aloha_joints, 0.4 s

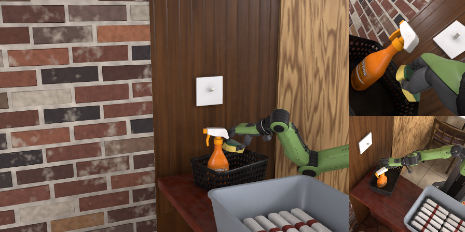R joints 39 52 110 -110 28, 493 -537 133, 4 -45 -89, 59 -71 39, 41, tips 22 49 120, 22 108 123, 4 102 125, -13 118 118. Torso joints 591. Camera 1219 773 600, -32 -92 -22, -94 34 -2
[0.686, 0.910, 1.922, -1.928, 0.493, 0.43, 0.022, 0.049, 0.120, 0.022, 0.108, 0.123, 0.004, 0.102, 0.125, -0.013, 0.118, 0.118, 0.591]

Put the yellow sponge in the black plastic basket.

[0.575, 0.866, 1.865, -1.935, 0.584, 0.28, 0.022, 0.055, 0.117, 0.022, 0.108, 0.124, 0.004, 0.098, 0.126, -0.013, 0.118, 0.117, 0.591]
